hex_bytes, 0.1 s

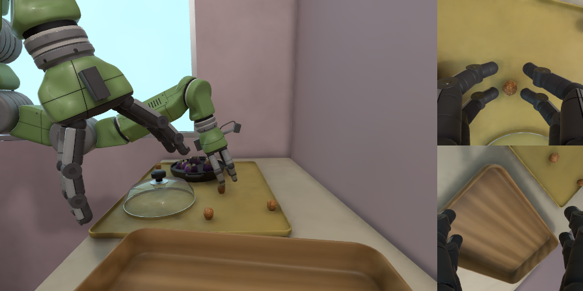R -117 95 296, 31 93 20, 68 -37 63, 126, tips 18 -74 147, 18 74 147, -18 74 147, -18 -74 147. L 18 218 632, 33 94 6, 18 1 -98, 29, tips 18 22 147, 18 -22 147, -18 -23 147, -18 22 146. Base. Camera 272, 0 20 98, 100 2 0

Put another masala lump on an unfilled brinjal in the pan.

8008008008008008000008008008008008008008008008008008008007EB802835800800800C808007ED80080081280080081E809800800800800800800
